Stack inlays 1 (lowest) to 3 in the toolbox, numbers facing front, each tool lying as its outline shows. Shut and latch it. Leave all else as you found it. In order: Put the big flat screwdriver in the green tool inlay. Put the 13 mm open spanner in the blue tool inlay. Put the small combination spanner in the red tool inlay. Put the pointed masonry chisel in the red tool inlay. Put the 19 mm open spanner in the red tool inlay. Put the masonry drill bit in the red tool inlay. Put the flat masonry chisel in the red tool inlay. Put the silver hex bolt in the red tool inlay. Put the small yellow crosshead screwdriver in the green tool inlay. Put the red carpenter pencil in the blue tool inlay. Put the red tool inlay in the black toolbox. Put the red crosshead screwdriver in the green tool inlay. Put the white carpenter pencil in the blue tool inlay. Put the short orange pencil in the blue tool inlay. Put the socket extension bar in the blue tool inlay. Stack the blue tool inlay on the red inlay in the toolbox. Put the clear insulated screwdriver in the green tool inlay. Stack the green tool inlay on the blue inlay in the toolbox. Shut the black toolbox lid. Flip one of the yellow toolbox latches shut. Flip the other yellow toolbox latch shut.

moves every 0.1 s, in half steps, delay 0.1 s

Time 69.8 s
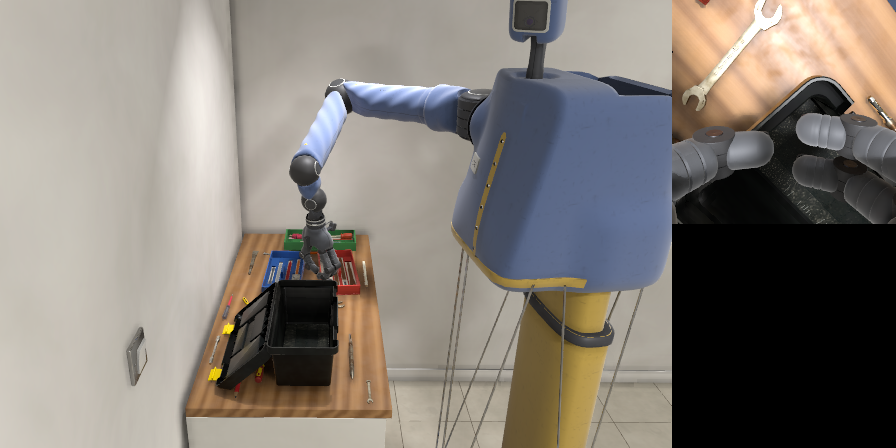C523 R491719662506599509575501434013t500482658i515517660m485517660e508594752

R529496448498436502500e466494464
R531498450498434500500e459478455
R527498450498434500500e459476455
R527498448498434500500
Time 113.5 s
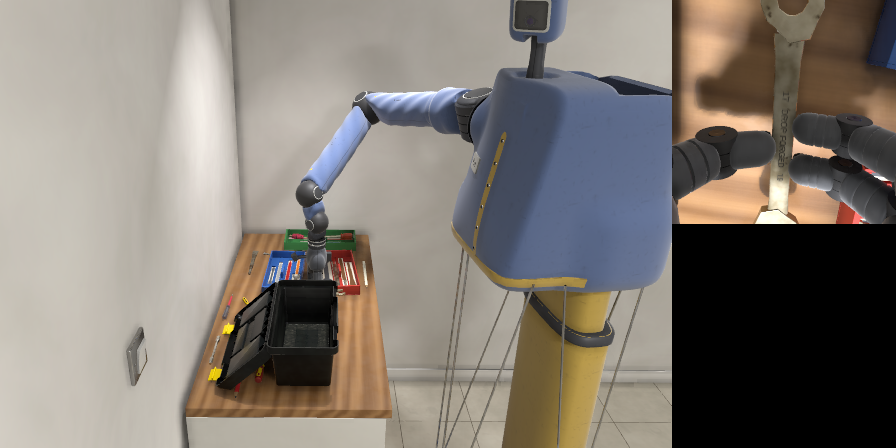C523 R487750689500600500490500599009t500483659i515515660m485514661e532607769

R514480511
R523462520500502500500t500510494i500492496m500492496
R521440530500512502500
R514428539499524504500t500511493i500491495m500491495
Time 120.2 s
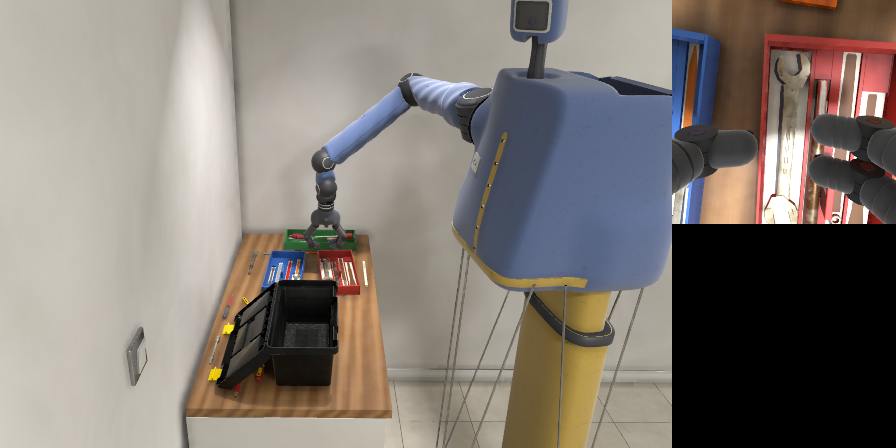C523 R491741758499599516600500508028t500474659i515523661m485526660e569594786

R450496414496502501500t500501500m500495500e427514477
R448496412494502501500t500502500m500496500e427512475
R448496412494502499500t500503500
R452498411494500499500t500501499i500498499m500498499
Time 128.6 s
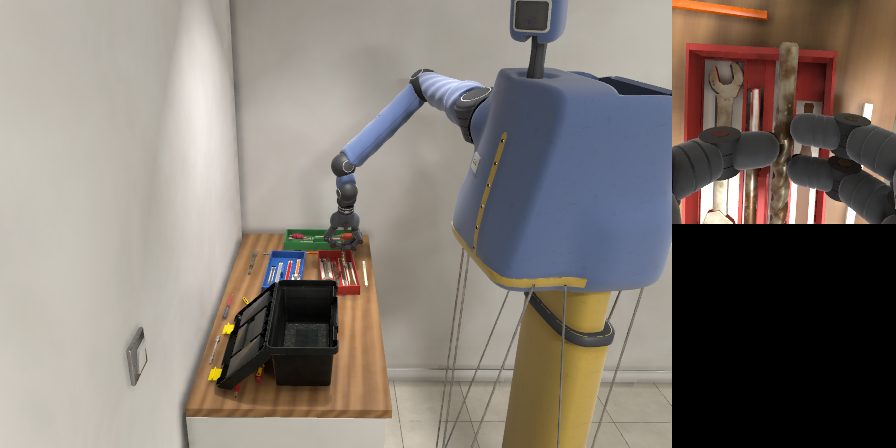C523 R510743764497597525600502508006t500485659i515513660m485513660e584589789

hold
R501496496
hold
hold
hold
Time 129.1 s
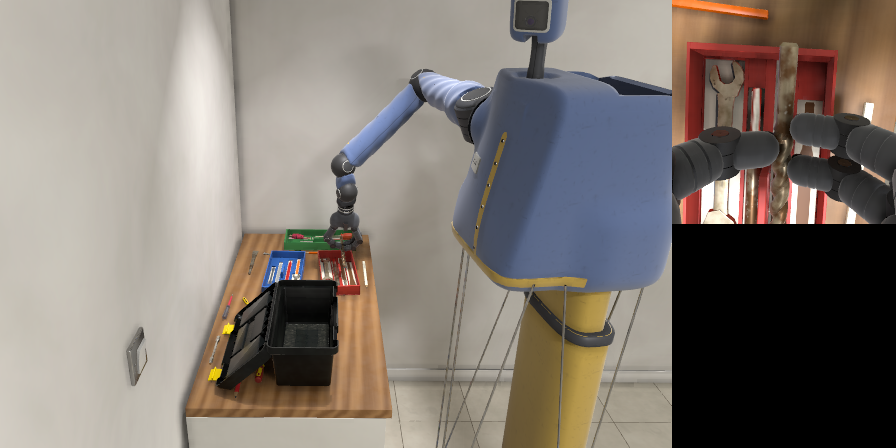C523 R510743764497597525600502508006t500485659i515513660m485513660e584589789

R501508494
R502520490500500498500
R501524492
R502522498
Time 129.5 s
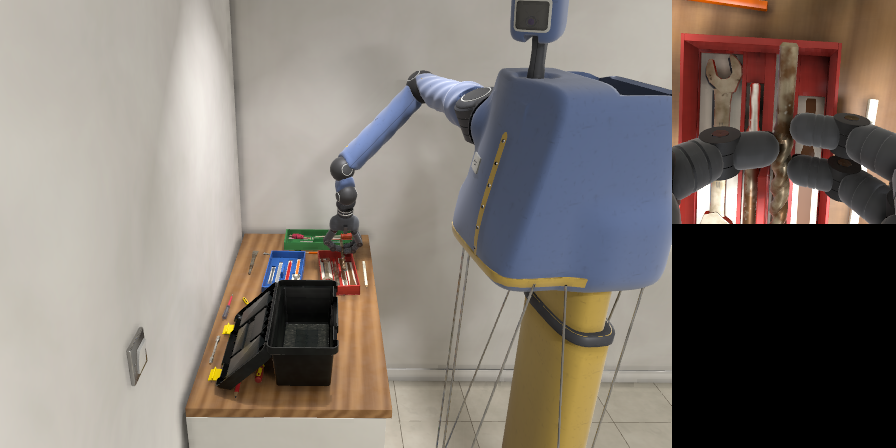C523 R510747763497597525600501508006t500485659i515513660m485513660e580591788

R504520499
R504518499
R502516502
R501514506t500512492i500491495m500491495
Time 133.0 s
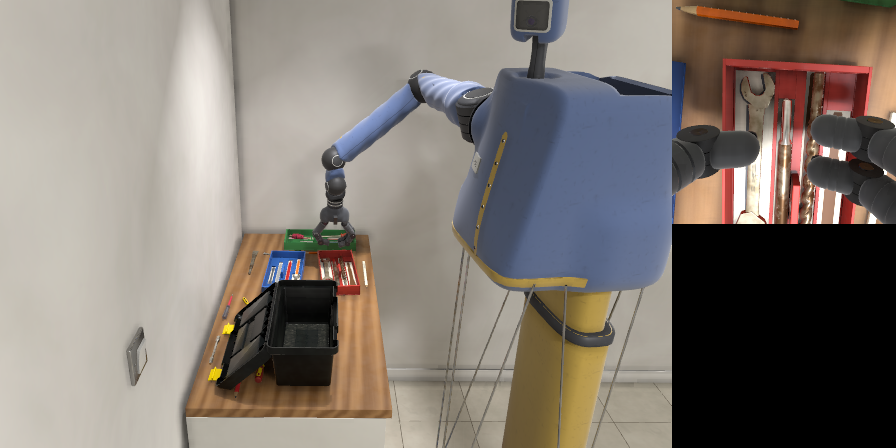C523 R499741767499599515600500507030t500474657i515526659m485526659e582590789

R405496488496502501500t500502502i500496501m500497501
R405496488496502501500t500503500i500497500m500497500
R405494486494502501500t500503500m500497500
R405494486494502501500t500504498i500496499m500496499e416516471
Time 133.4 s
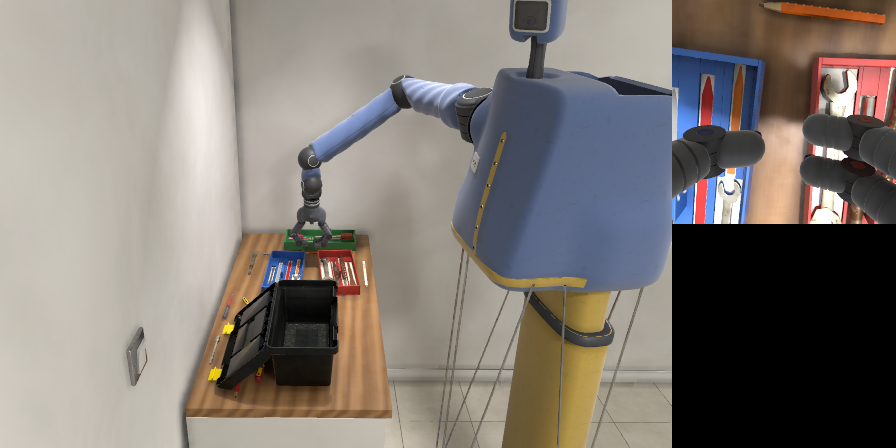C523 R474741765500600510600500505021t500477658i515520660m485521660e562596784

R405496486496504501500t500502500i500499500m500499500e416514470
R403496486496504501500t500502499i500497499m500498499e417516466
R405496486496502501500t500500501i500501501m500501501
R405494486496502501500
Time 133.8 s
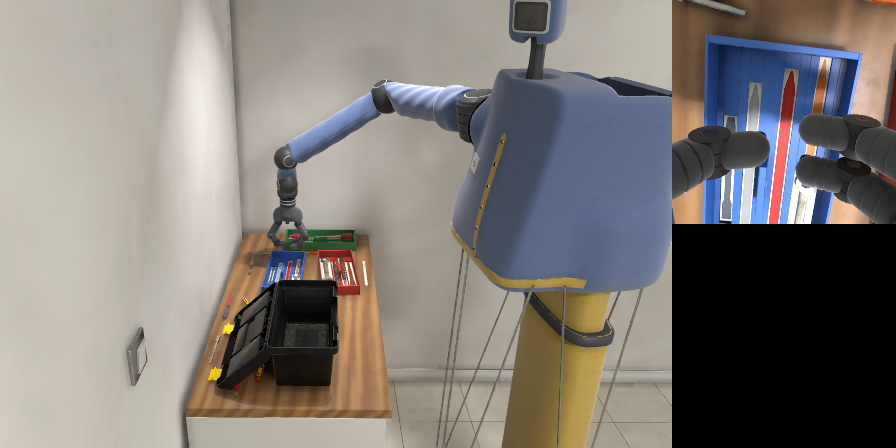C523 R452741762500600505600500502017t500479658i515518659m485519659e544599776

R407498488496502501500t500499501
R405498488496502501500i500501500
R409506489496502501500
R428526494498502502500
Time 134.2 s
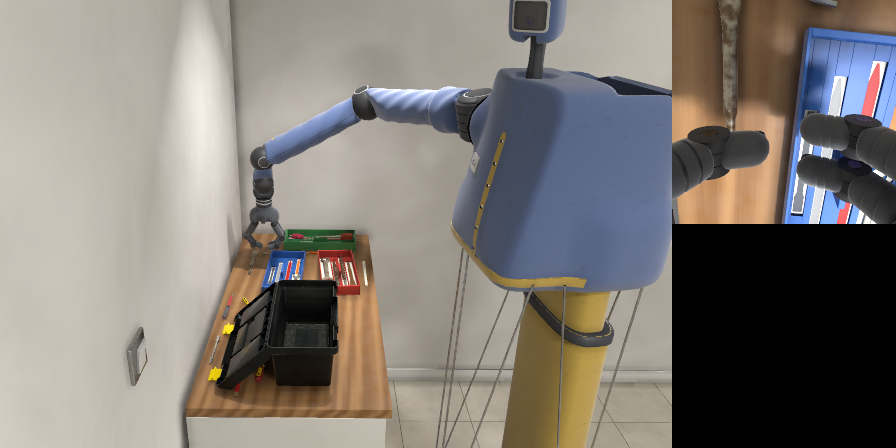C523 R431742759500600501600500501019t500479659i515520660m485520660e526603766

R451544502500502502500
R470540511
R481524515e465524470
R494510511e477510480
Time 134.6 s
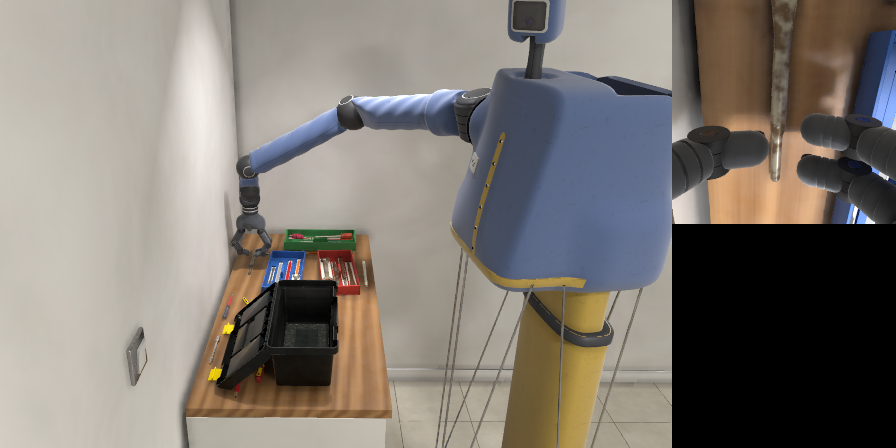C523 R422750761500600500600500500019t500478659i515520660m485520660e518609759

Re488510490
hold
hold
hold
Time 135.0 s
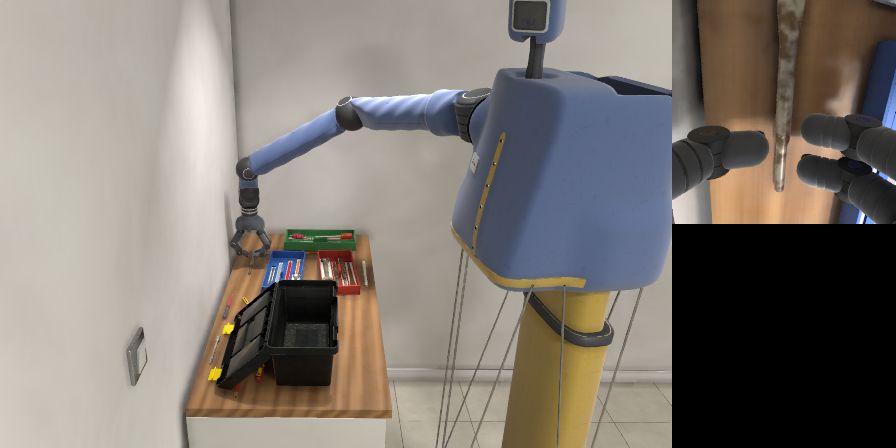C523 R422751762500600500600500500019t500478659i515520660m485520660e517609758

hold
R500518498
R500540498500502500500
R502542498
R503534496500502500500
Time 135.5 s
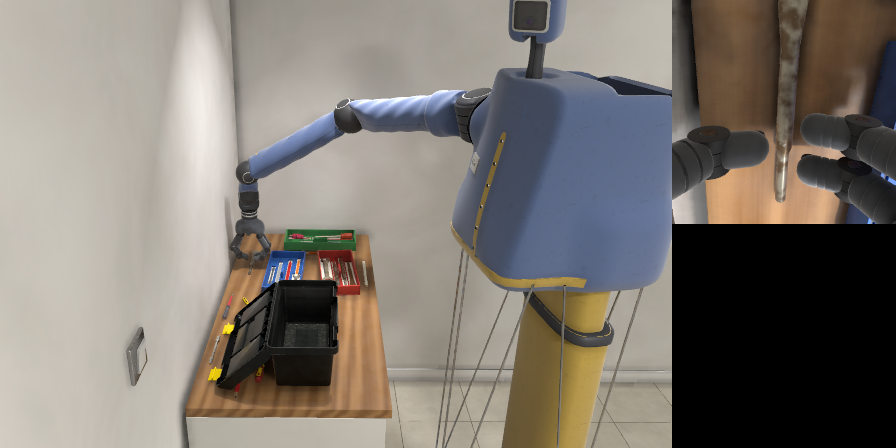C523 R421758762500600500600500499019t500478659i515520660m485520660e514614755

R502528498
R502520498
R504508499
R505504497
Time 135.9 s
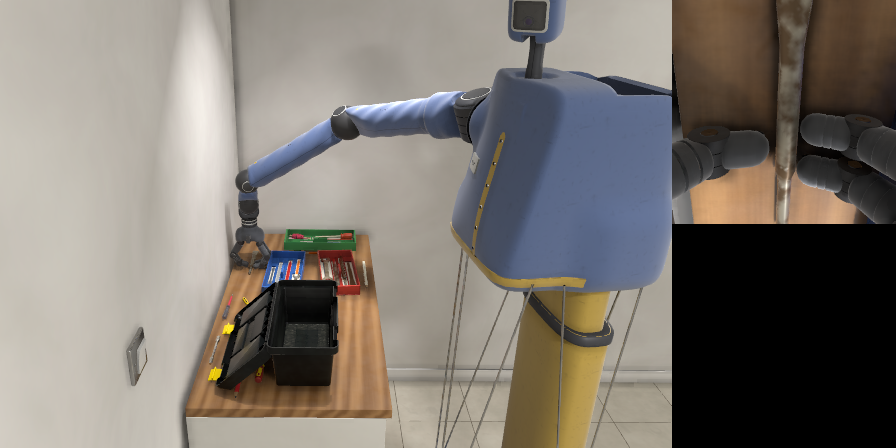C523 R421763762500600500600500498018t500478658i515519660m485520660e513616753

hold
Ri500501501
R504502499
R504498499
R504494499t500504501i500497501m500497501
R505492497t500505501i500496501m500496501
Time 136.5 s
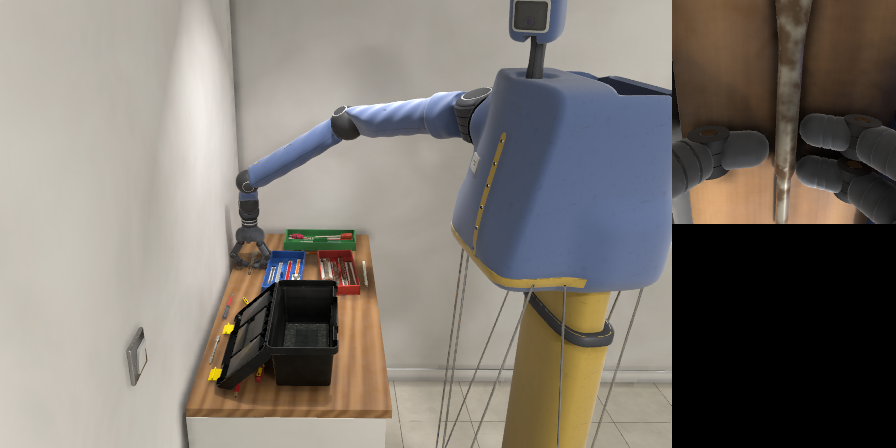C523 R421763762500600500600500498018t500479658i515519660m485520660e513616753

Rt500505500i500495500m500495500
Rt500504500i500495500m500495500
Rt500499499i500499499m500499499
Rt500505496i500496497m500495497
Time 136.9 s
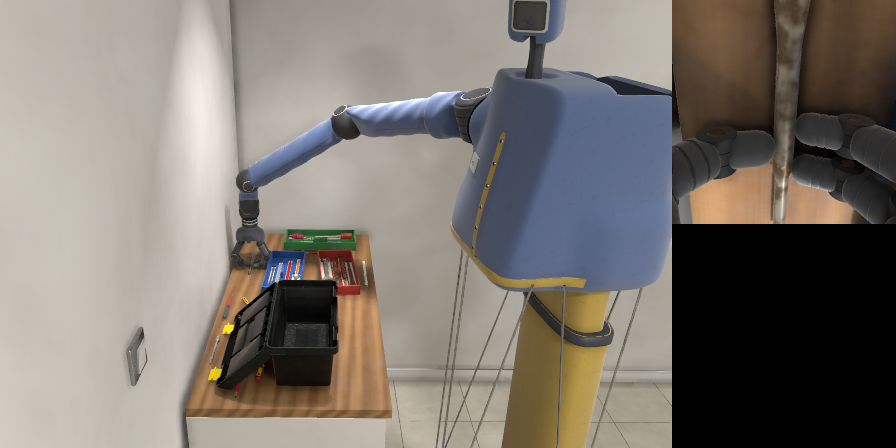C523 R421763762500600500600500498010t500483660i515515661m485516661e514616754

Rt500511493i500491495m500491495
Rt500515491i500488494m500488494
hold
R502488498t500514492i500488494m500488494
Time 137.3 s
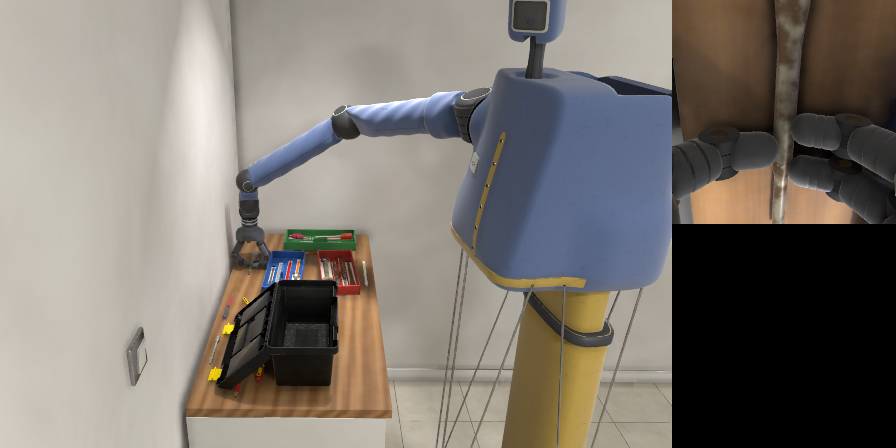C523 R421763762500600500600500498006t500485658i515513659m485513659e513616753

R502478498
R502462498t500515491
R502450498
R502446498
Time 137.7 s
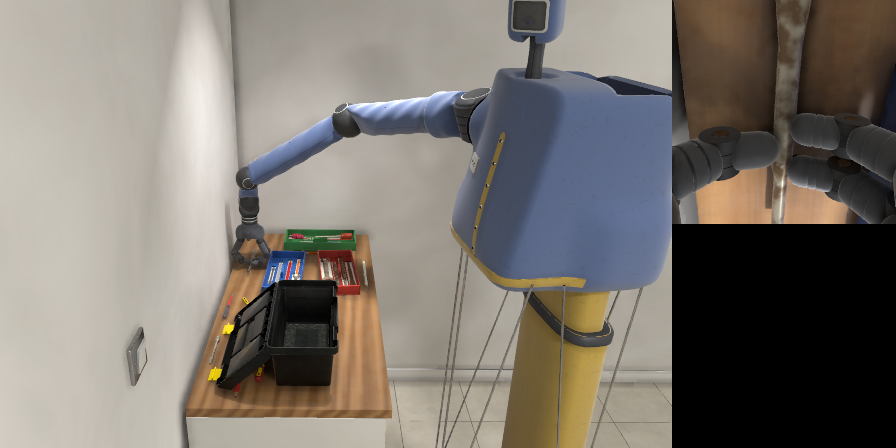C523 R421759762500600500600500498005t500485658i515513659m485513659e515614755

R504452499
R502470498
hold
hold
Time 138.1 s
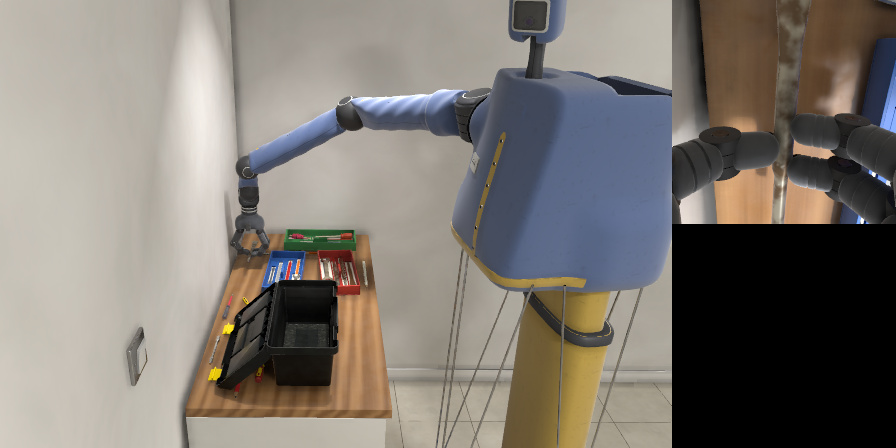C523 R421750762500600500600500498005t500485658i515513660m485513659e517609758

hold
hold
hold
R504494499
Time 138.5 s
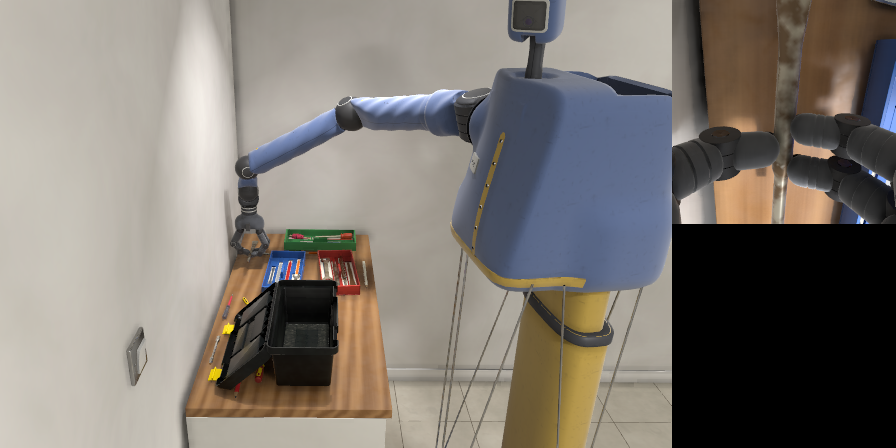C523 R421750762500600500600500498005t500485658i515513660m485513659e517609758

R504494499
hold
hold
R515480486
R528464476500504500500
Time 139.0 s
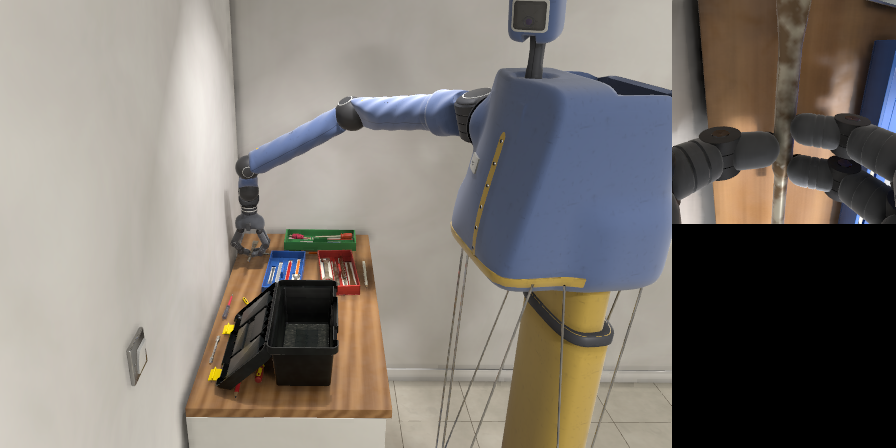C523 R422750762500600500600500498005t500485658i515513660m485513659e518608759

R542456481500522500500
R553460487500540500500e541484531
R564474491500554500500e545488532
R568490493500562500500e548498530
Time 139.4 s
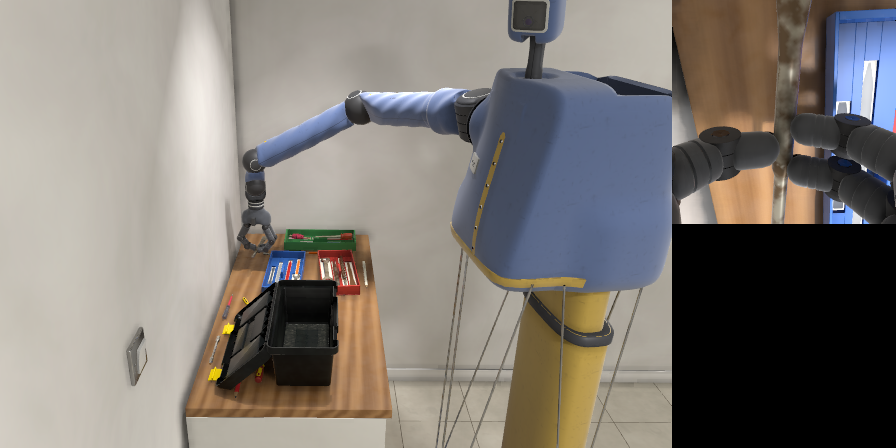C523 R432742758500600500597501477005t500485658i515513660m485513659e530604768

R570496494498564500500e548500528
R570496492498564500500
R572496494498566498500
R570496494498564498500
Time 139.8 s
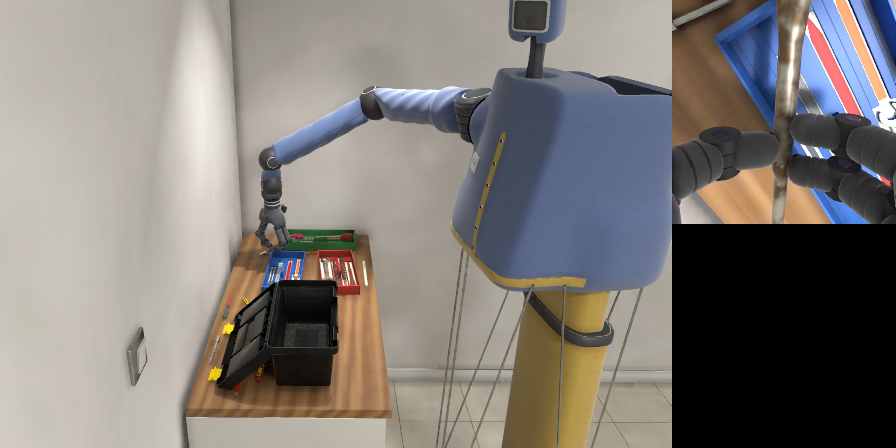C523 R447742757499600501574501433005t500485658i515513660m485513659e542602775

R570496494498564500500
R570496494498566500500
R570496494498564498500
R570496494498564498500
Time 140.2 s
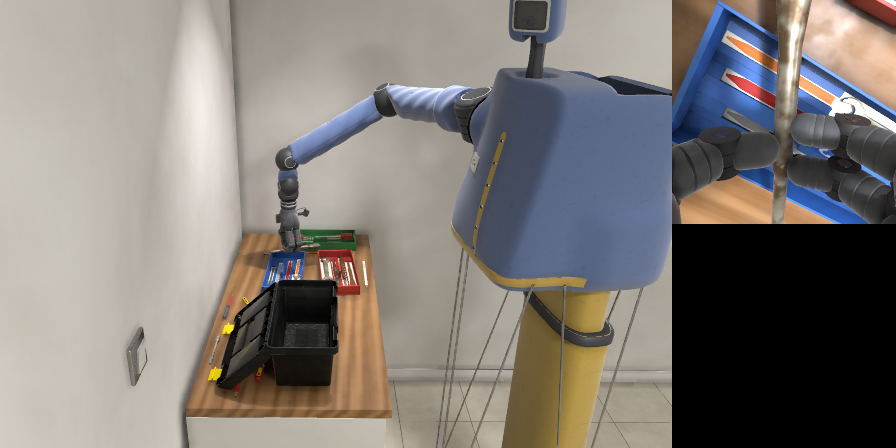C523 R462742756500600500532500405005t500485658i515513660m485513659e554600781

R570496494500564500500
R572496494500564500500
R572494494498564500500
R570494492498564500500
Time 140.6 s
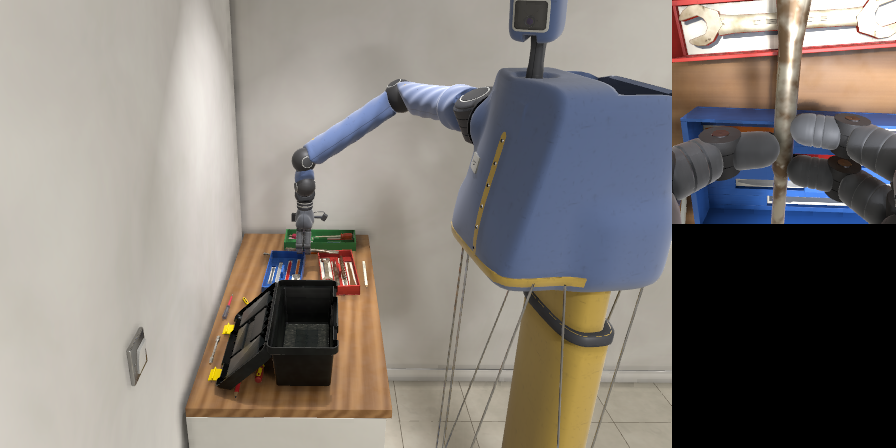C523 R478742755500600501483501402005t500485658i515513660m485513659e566596785

R570496492498566500500
R570496494498566500500
R572496494498564498500
R570496494498564500500
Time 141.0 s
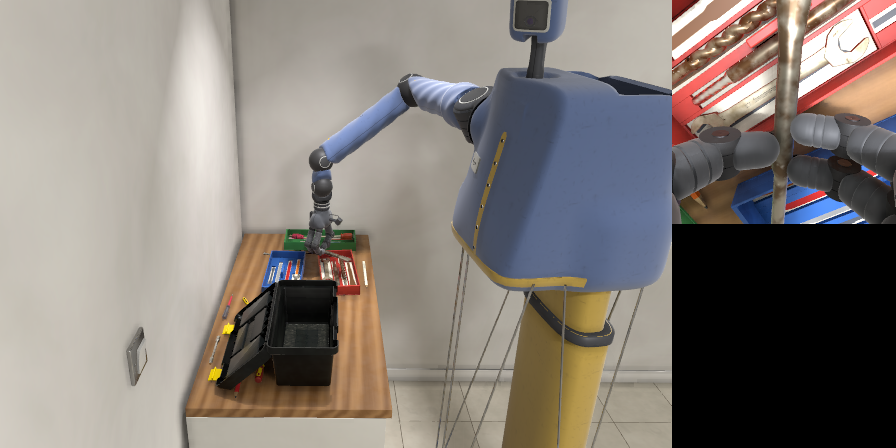C523 R491742754499600501442500419005t500485658i515513660m485513659e574593787

R570496494498564500500
R570496494498564500500
R566496493498562500500
R562496494498556500500
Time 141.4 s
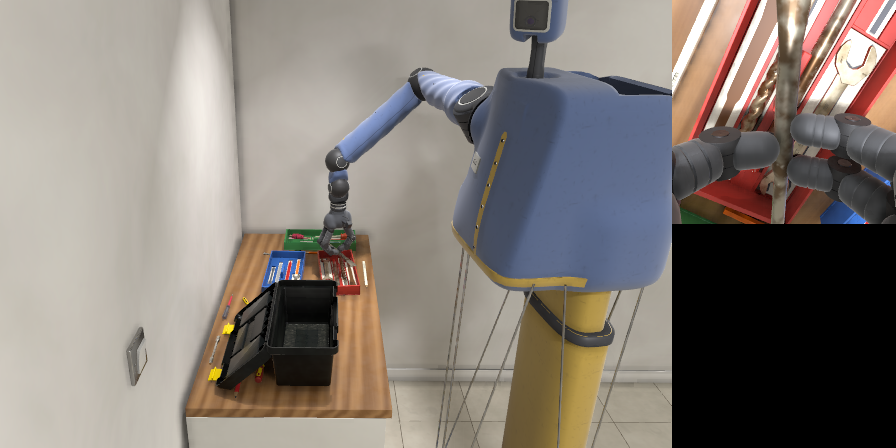C523 R508742753499600500407500462005t500485658i515513660m485513659e585586789

R549496496498544500500
R535496496498530500500e526498504
R519494497498514500500e518504503
Re508506503
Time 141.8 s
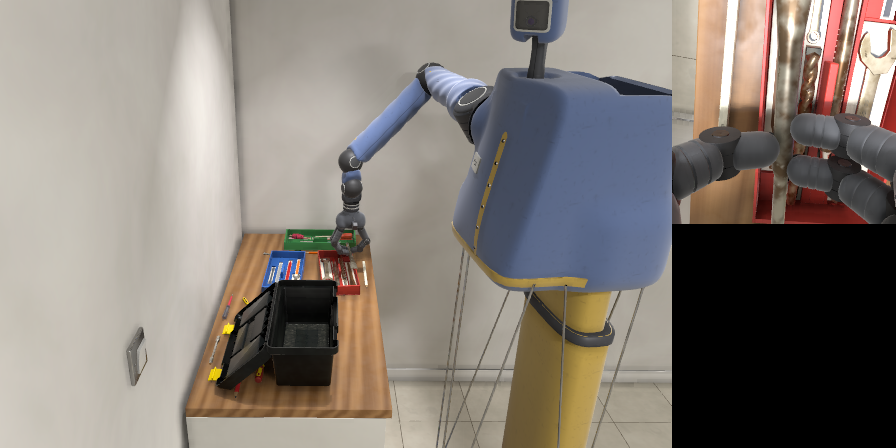C523 R518742752499600500400499492005t500485658i515513660m485513659e591584790

hold
hold
R503500496506500499500
R501500496510500500500
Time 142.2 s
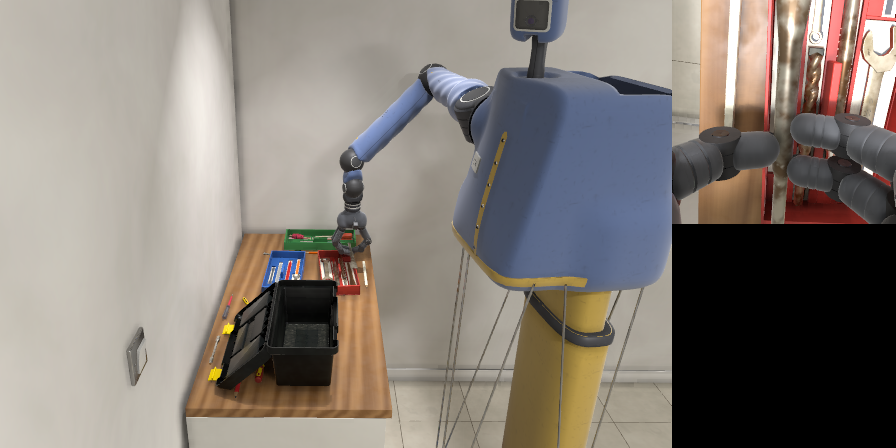C523 R518742752500600500400500492005t500485658i515513660m485513659e591585790

R501500496512500500500
R503500496514500500500
R503502494516500501500
R501502496516500501500
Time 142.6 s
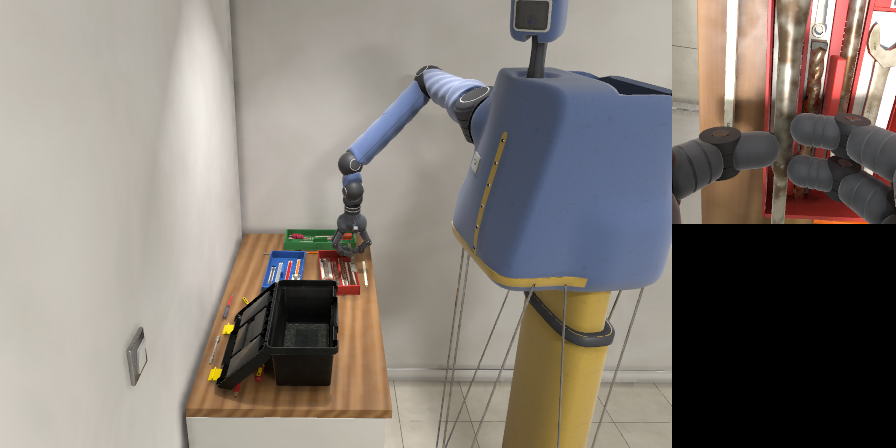C523 R518743752500599510400500492005t500485658i515513660m485513659e586587789

R501502496514500500500
R501502494512500500500
R503508494512500500500
R503516496508500501500
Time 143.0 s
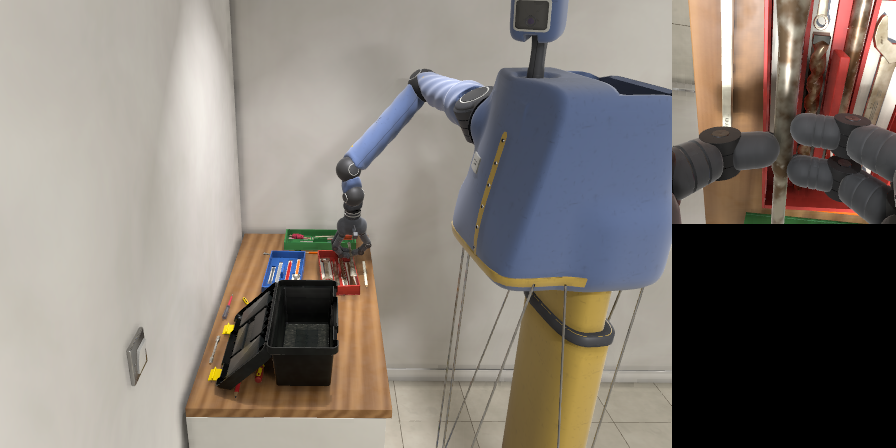C523 R517745752499598521400501492005t500485658i515513660m485513659e580591788

R502522498504500501500
R502522498
R503522496
R502520498t500511494i500490495m500491497
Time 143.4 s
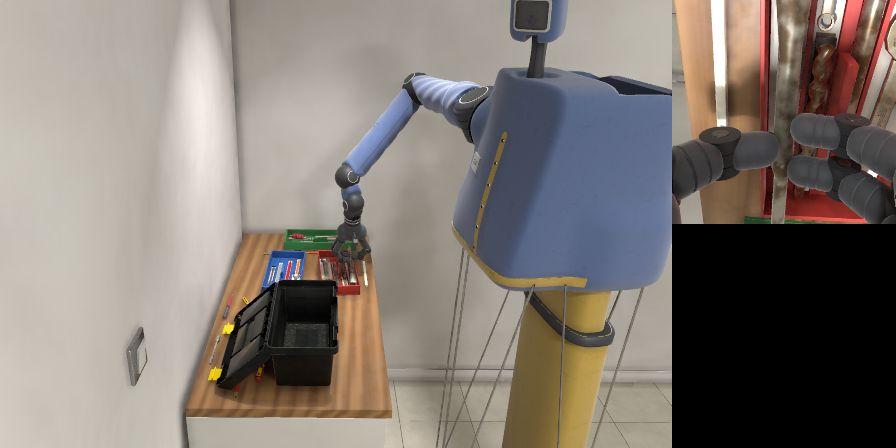C523 R517750752499597524400501492005t500485658i515513660m485513659e577593788

R502510498t500504498i500496498m500497499
Rt500499500i500501500m500501500
Rt500498500i500502500m500502500
Rt500497499i500504499m500503499
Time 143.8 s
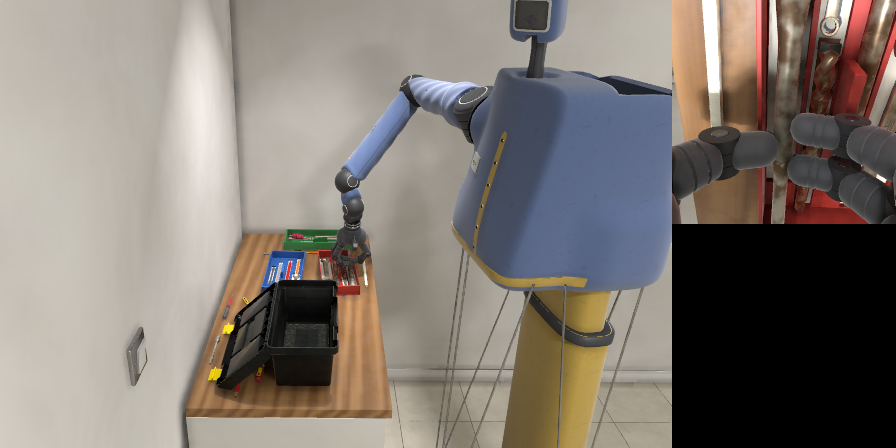C523 R517753752499597524400501492007t500484659i515514660m485514660e575594787

Rt500495500i500505500m500504500
R502498498m500504500
hold
hold
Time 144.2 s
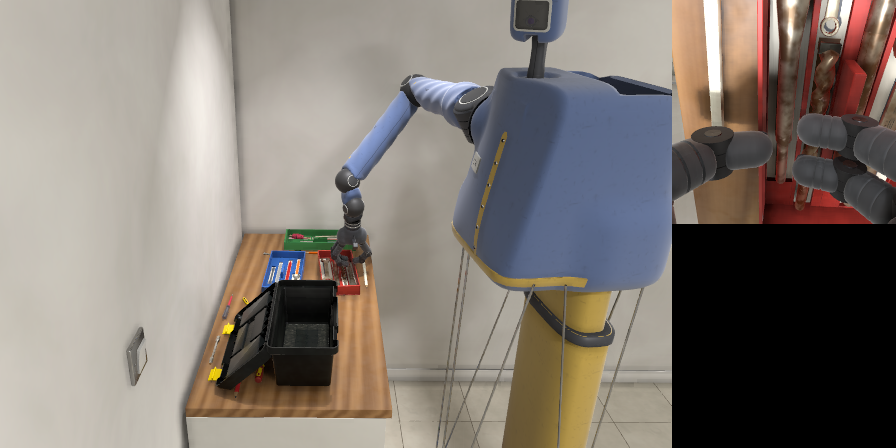C523 R518753752499597524400501492016t500480658i515518660m485518660e576594787

hold
hold
R503476496
R503460492496500499500t500496500i500504500m500504500
R503462480486500500500t500488501i500512500m500512500
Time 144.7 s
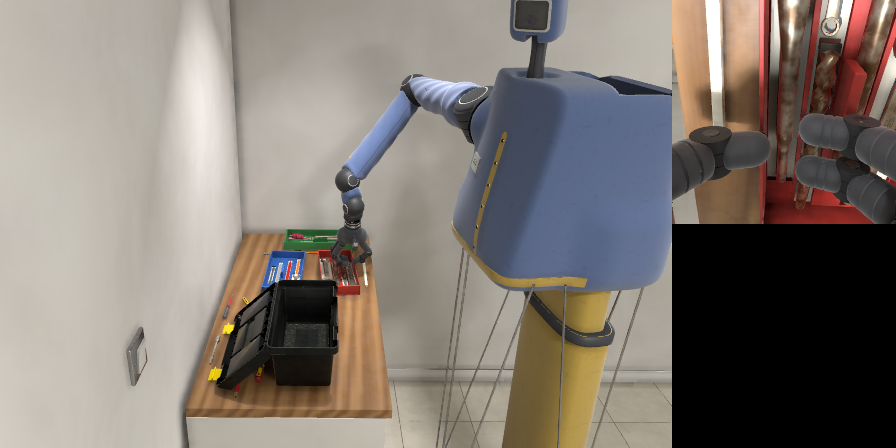C523 R518750751499597523400501492017t500479658i515519660m485519660e578592788

R504472466476500498500
R503478460468500497500
R503480458466500498500
R503480460468500499500t500500499
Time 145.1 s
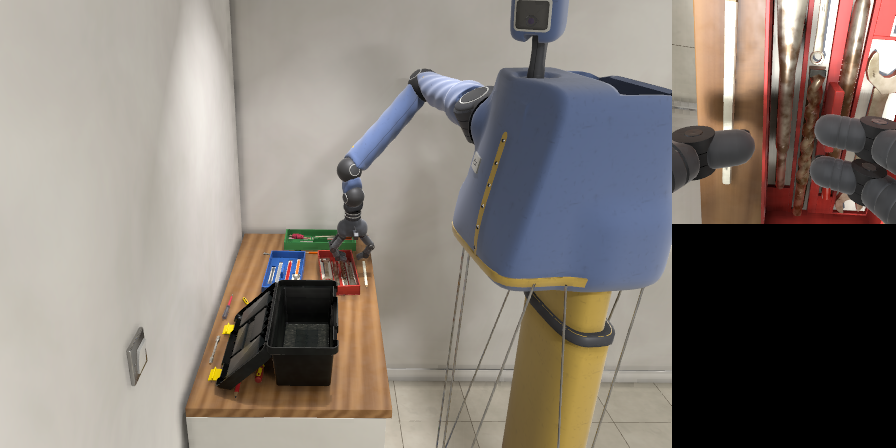C523 R518744744501600505400501492039t500468659i515530660m485530660e585587789

R502482462470500499500
R501486470476500500500
R503488480482500499500
R502492488
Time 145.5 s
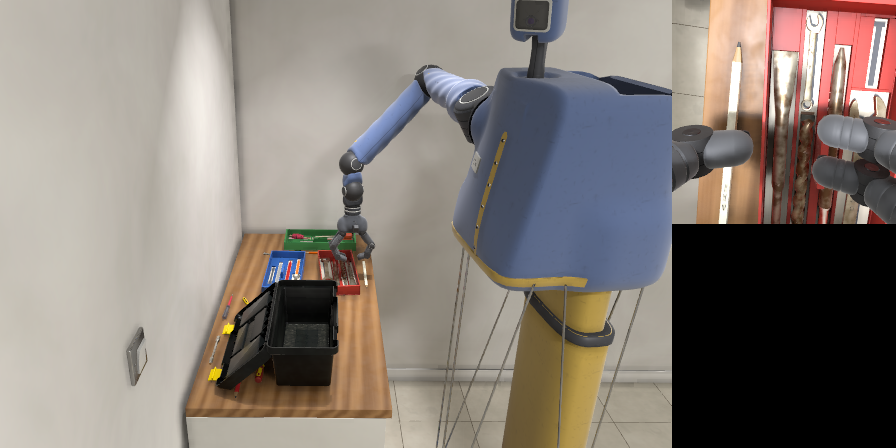C523 R518741736501599485400500492040t500468658i515531660m485531660e589585790

hold
R502498498
hold
hold
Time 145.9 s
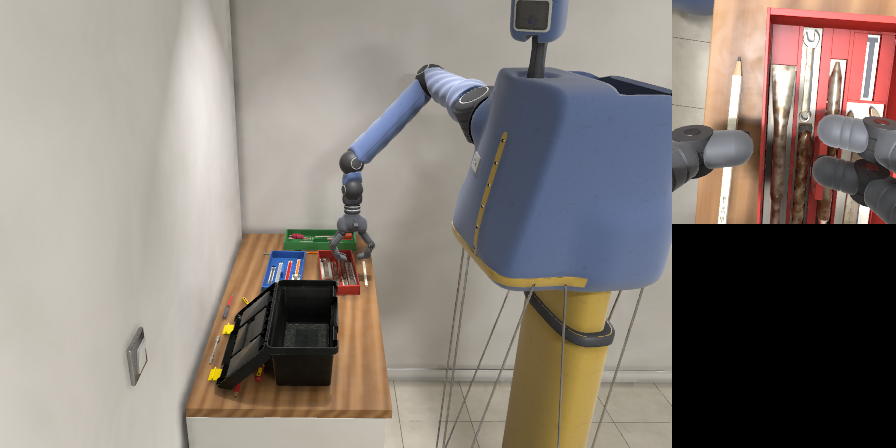C523 R518741735502598483400500492040t500468658i515531660m485531660e589585790

hold
R502498498
R502500498
hold
hold
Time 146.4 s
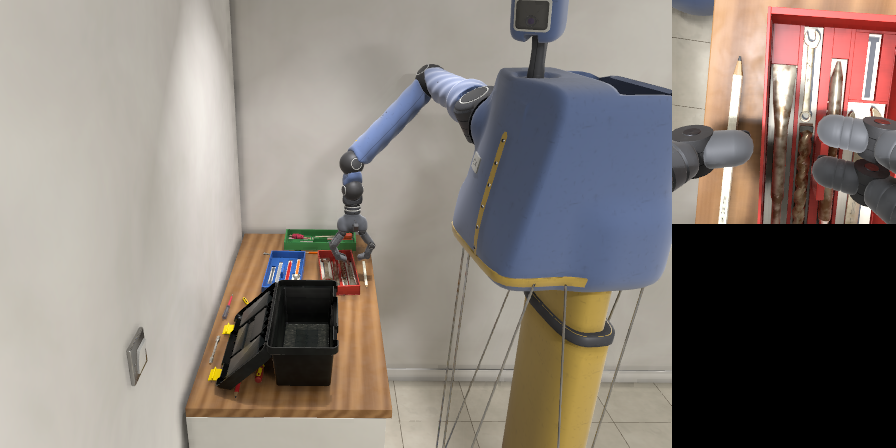C523 R519741735502598483400500492040t500468658i515531660m485531660e589585790

hold
R491496503500486500500t500509500i500492500m500492500
R480496511502470500500t500512500i500488500m500488500
R471498517502454500500t500511500i500488500m500488500
R464498520502442500500t500499500i500500499m500500499
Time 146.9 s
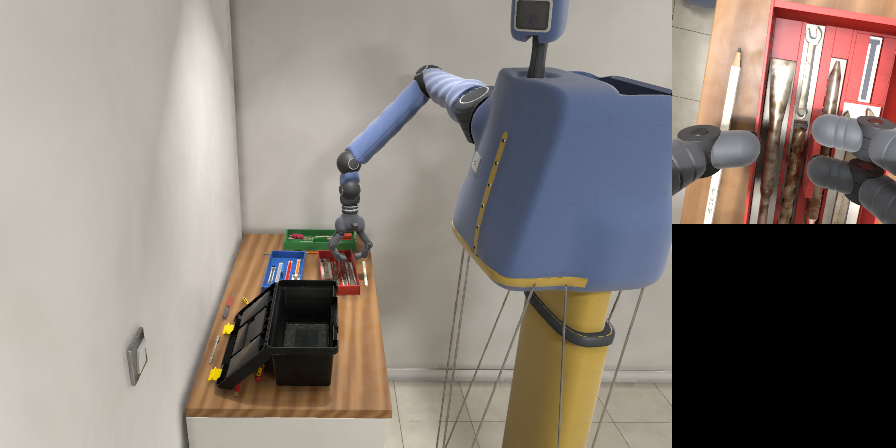C523 R516741737504599484403500476022t500477658i515522660m485523660e585587789

R462498522504436501500t500503498i500497498m500497498
R460496522504434503500t500499500i500497500m500497500
R459496524504434503500t500502501i500496501m500496501
R459496524504434503500t500501500i500499500m500499500
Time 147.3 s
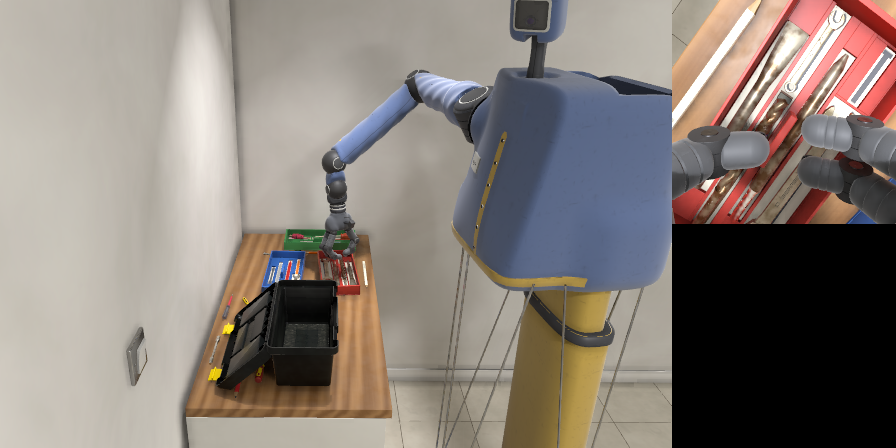C523 R506741743510599488426499432017t500479658i515518659m485519659e576592788

R461498524504434503500t500509496i500495497m500495497
R459496524504434503500t500501500i500499500m500499500
R459496524504436503500t500503498i500496499m500496499
R462498522504434503500t500499501i500501501m500501501
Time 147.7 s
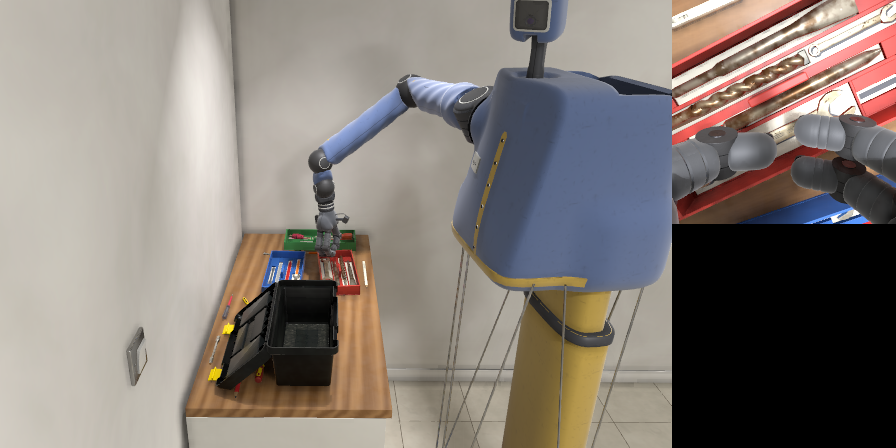C523 R497741749512599495469499405010t500483657i515516658m485516658e569595786

R461496524504434503500t500499502i500502502m500502502
R459496524501434504500i500502502m500502502e469504493
R461496524501434504500e473504491
R455494529501424504500t500499500
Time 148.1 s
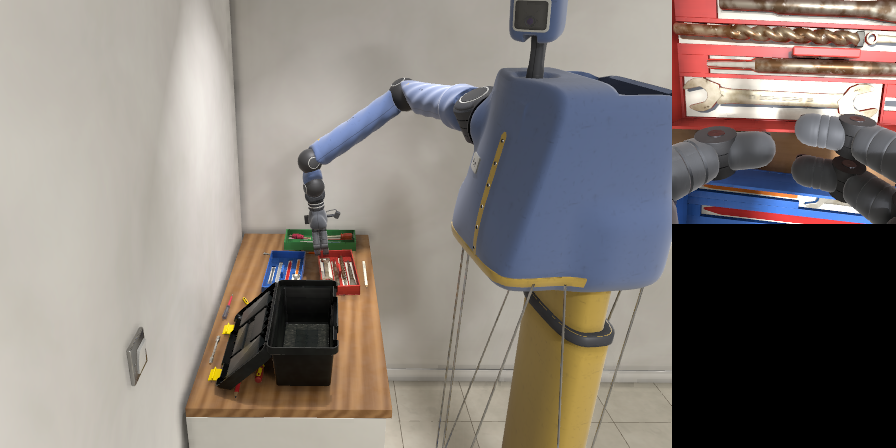C523 R489742754511599501516499401012t500482659i515517660m485517660e563597784

R459496526502430502500
R463498524502434502500
R463496524499436504500
R463496524499436504500
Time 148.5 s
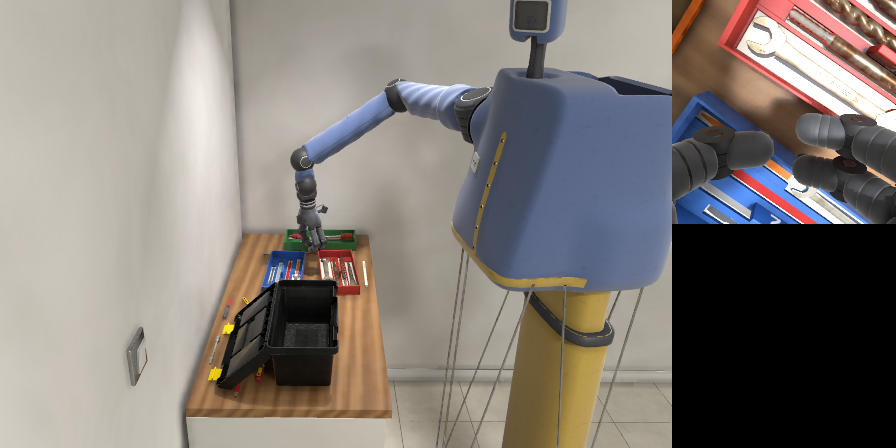C523 R478741761507600506566499425013t500481658i515517660m485517660e560598783

R461496524499434504500
R461496524500434502500
R461496524500434502500
R461496524498434502500e479500492
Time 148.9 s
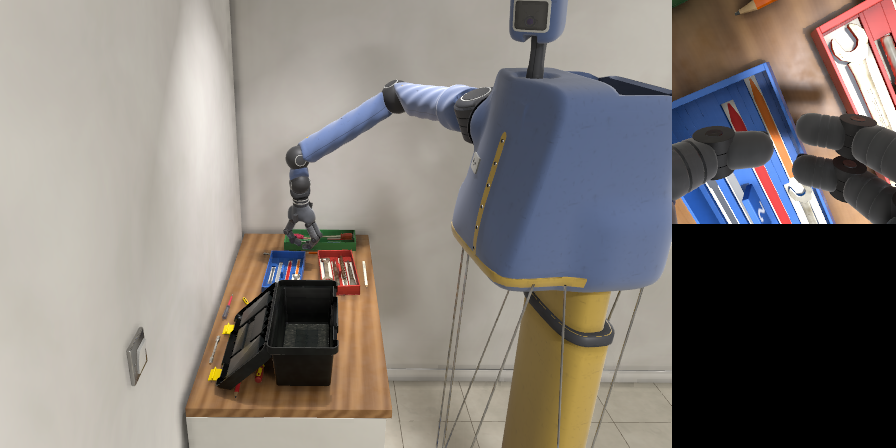C523 R469742767503600507594499466013t500481658i515517660m485517660e557599782

R461496526498434502500
R461494526500434502500
R463496526500434502500
R461496526498434502500
